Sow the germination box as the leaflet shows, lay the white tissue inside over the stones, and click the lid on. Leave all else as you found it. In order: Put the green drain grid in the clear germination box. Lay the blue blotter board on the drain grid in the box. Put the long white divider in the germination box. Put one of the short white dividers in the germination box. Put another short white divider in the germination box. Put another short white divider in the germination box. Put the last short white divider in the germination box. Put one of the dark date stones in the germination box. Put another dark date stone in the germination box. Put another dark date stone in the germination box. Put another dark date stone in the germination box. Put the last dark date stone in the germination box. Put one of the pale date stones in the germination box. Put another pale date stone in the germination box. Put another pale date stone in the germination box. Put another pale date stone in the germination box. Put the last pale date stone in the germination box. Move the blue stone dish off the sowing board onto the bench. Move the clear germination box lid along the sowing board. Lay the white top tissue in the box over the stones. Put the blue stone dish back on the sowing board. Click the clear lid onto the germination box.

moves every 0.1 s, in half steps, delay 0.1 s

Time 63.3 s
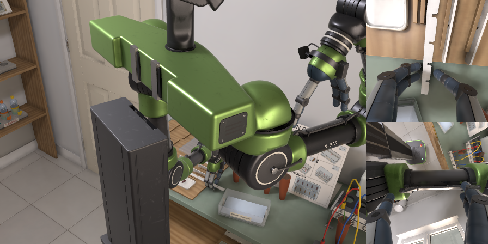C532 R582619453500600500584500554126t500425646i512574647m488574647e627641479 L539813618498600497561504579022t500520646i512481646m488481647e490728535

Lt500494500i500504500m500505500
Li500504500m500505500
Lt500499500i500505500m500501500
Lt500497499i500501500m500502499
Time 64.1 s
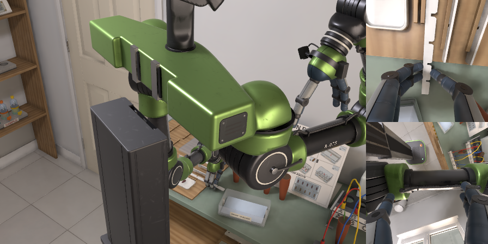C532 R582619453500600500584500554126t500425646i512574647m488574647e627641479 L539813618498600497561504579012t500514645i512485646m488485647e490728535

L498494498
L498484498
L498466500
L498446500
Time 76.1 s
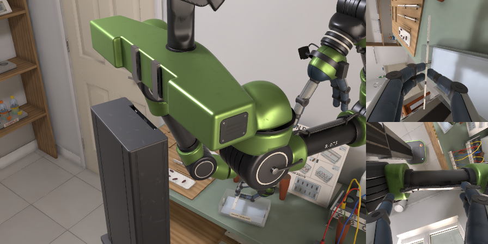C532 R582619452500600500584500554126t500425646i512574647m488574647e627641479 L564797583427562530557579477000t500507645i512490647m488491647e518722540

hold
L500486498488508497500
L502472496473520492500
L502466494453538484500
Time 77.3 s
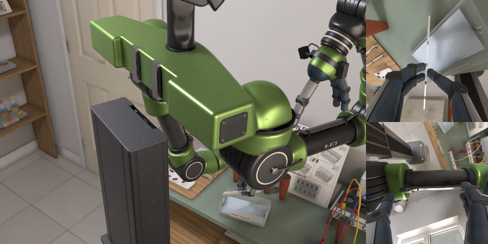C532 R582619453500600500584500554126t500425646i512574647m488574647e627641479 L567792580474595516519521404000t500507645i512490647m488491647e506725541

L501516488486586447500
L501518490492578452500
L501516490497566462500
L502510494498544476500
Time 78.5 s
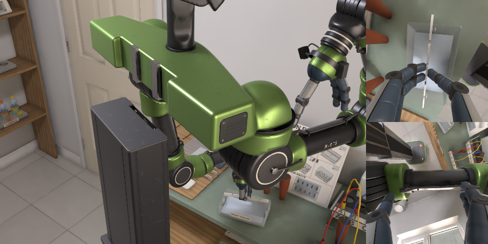C532 R581619453500600500584500554126t500425646i512574647m488574647e627641479 L569796578516598508464514408000t500508645i512491646m488491647e498727537

L500526502491502511500
L494522500
L492518501500500502500
L492518499502500504500
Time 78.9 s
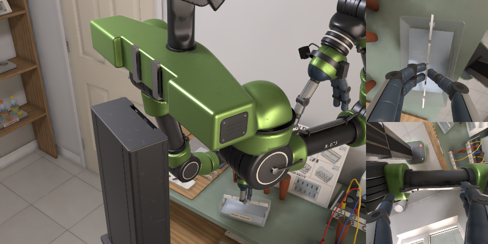C532 R582619453500600500584500554126t500425646i512574647m488574647e627641479 L569801578509600502462505408000t500508645i512491646m488491647e504725542

L496518498502500506500
L500520498505500508500
L502524498503500508500
L502526500502500506500
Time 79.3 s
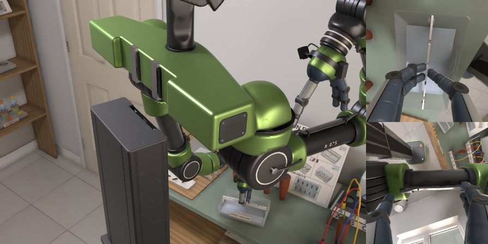C532 R581619452500600500584500554126t500425646i512574647m488574647e627641479 L568804578505600503462505408000t500508645i512491646m488491647e506725543

L502526500
L498524498
L498518498
L498510498
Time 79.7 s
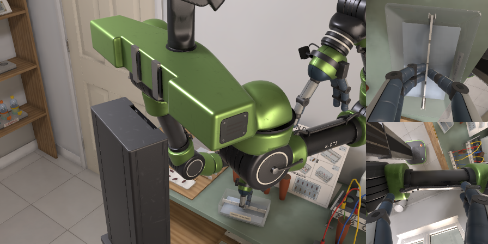C532 R582619453500600500584500554126t500425646i512574647m488574647e627641479 L569809578503600504462505408000t500508645i512491646m488491647e508724544

hold
hold
hold
Lt500498500i500502499m500503499
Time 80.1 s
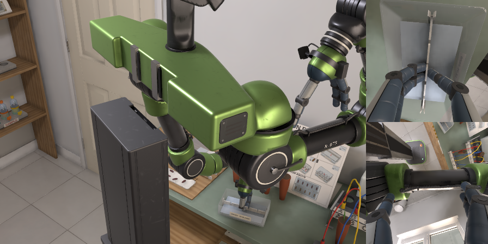C532 R581619453500600500584500554126t500425646i512574647m488574647e627641479 L569810578503600504462505408000t500508645i512491646m488491647e508724544

L498500500t500501500i500501500m500500501
Lt500502500i500498500m500498500
Lt500503500i500497500m500497500
hold
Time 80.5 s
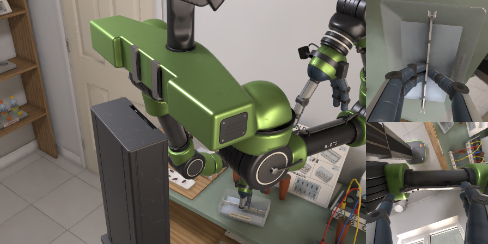C532 R582619453500600500584500554126t500425646i512574647m488574647e627641479 L569810578503600504462505408001t500509645i512490646m488491647e508724544

hold
L498490498t500502500i500501500m500498500
L498474498
L494450502504492496500t500502500i500501500
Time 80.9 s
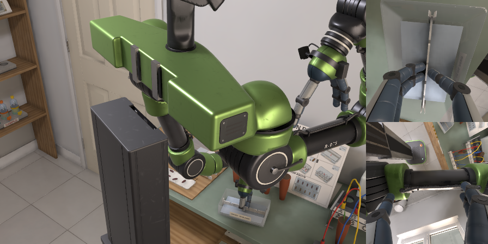C532 R582619453500600500584500554126t500425646i512574647m488574647e627641479 L569810578503600504462505408005t500510645i512488646m488489647e508724544

L483428509509476489500t500502501i500500501
L460428523507454489500t500502501i500499501
L433446541498432496500
L414470557488414503500i500499500
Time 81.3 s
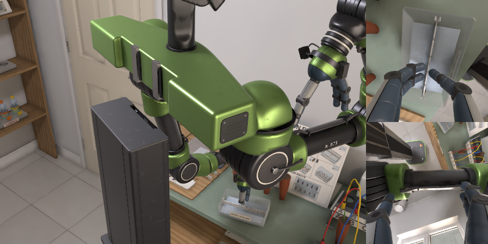C532 R582619453500600500584500554126t500425646i512574647m488574647e627641479 L567800580507599508472509404007t500512645i512489647m488488647e501726540

L405486566484404505500
L403492570486400505500
L403494568490398505500
L405494569494396504500
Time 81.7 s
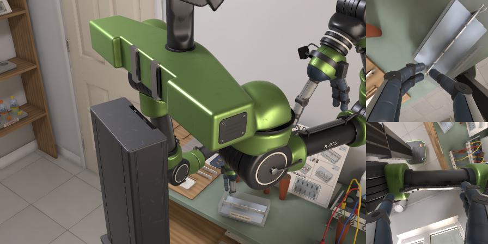C532 R581619453500600500584500554126t500425646i512574647m488574647e627641479 L552796590502600503523502403008t500513645i512488647m488488647e494727538

L407494573496396502500
L410496579498396502500
L414496585498396504500
L419500591498396504500
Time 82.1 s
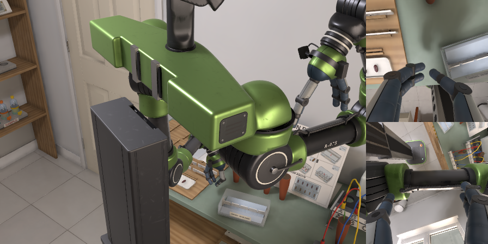C532 R581619453500600500584500554126t500425646i512574647m488574647e627641479 L537796602500600499574500433008t500513645i512488647m488488647e489728536

L425500596498396506500
L430502602500396506500
L434502607501396508500
L437504613501396508500
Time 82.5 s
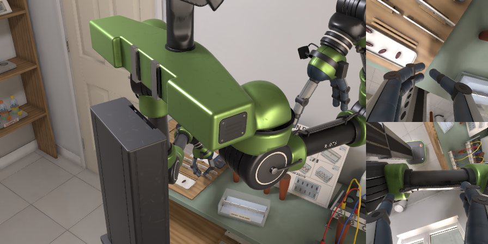C532 R581619453500600500584500554126t500425646i512574647m488574647e627641479 L524796618498600496599501486008t500513645i512488647m488488647e488728539

L439504615503396508500
L441504615503398508500
L444502611505402510500
L451502596505416510500
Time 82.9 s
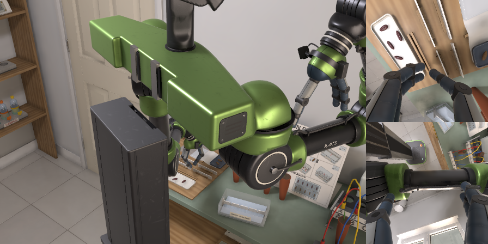C532 R581619453500600500584500554126t500425646i512574647m488574647e627641479 L514797637497600494589506544008t500513645i512488647m488488647e488726547

L464502575505434508500
L476500550502458506500
L488498525502478504500
hold
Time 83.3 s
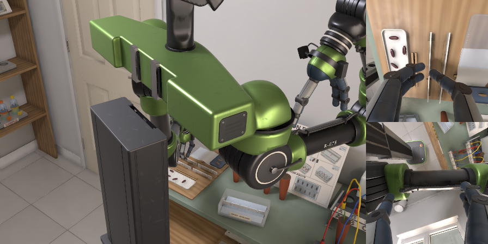C532 R581619453500600500584500554126t500425646i512574647m488574647e627641479 L507798650496600493563508577008t500513645i512488647m488488647e489724556

hold
hold
hold
hold
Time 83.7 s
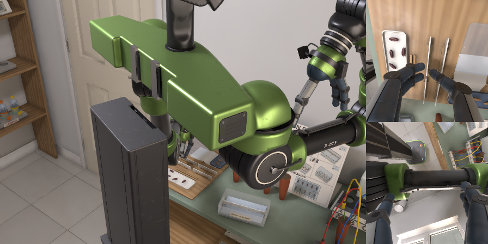C532 R581619453500600500584500554126t500425646i512574647m488574647e627641479 L506797652495600493560508579008t500513645i512488647m488488647e489723557

hold
hold
L500498496
hold
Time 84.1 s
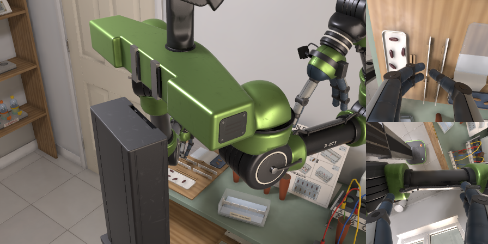C532 R581619453500600500584500554126t500425646i512574647m488574647e627641479 L506798652495600494560508579008t500513645i512488647m488488647e489723557

hold
hold
L502514494t500502500i500498500m500498500
L503530492
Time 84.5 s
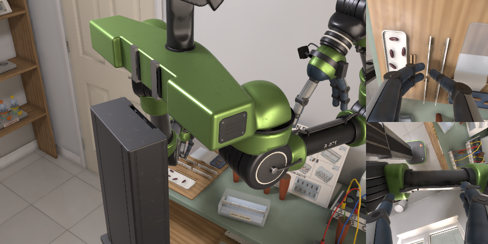C532 R581619453500600500584500554126t500425646i512574647m488574647e627641479 L506797652495600494560508579008t500513645i512488647m488488647e489724557

L507550487
L507558487
L507556487
L503544492500498498500
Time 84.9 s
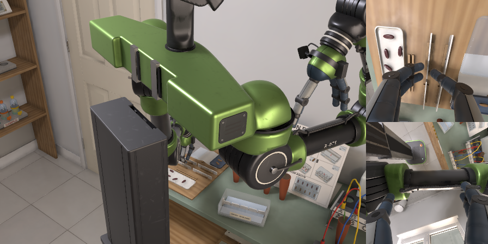C532 R581619453500600500584500554126t500425646i512574647m488574647e627641479 L507804650494600493560509579012t500515645i512486647m488486647e489723557

hold
L498510498
L498502498500500500500
hold
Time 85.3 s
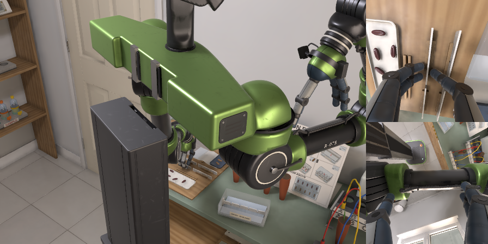C532 R581619453500600500584500554126t500425646i512574647m488574647e627641479 L508810650495600493560508580012t500515645i512486647m488486647e489723559

hold
hold
Lt500495500i500505500m500505500
hold
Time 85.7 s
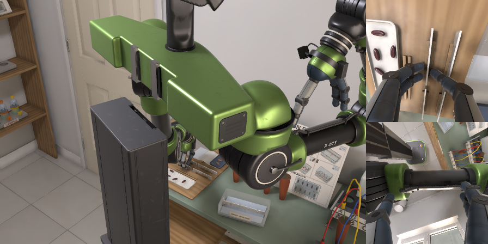C532 R581619453500600500584500554126t500425646i512574647m488574647e627641479 L508810650495600493560509580012t500515645i512486647m488486647e489723559

Lt500495500i500505500m500505500
Lt500495500i500505500m500505500
Lt500495500i500505500m500505500
Lt500499500i500501500m500501500
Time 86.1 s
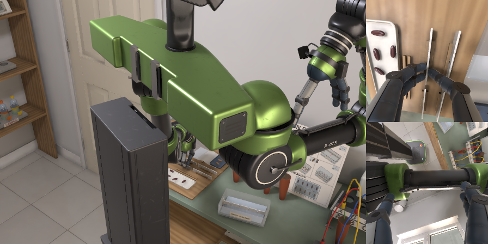C532 R581619453500600500584500554126t500425646i512574647m488574647e627641479 L508810650495600493560508580002t500510646i512491647m488491647e489723559

Lt500496498i500503498m500503498
Lt500494496i500505497m500505497
L500492496
L500478496t500493497i500506498m500505498
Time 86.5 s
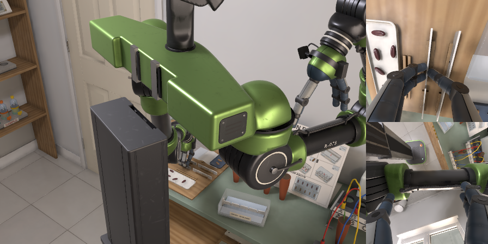C532 R581619453500600500584500554126t500425646i512574647m488574647e627641479 L508810650495600493560508580000t500509645i512492647m488492647e489723559

L503456490500504500500i500505498
L512432479500510500500
L530430452500524500500
L554448416498544500500
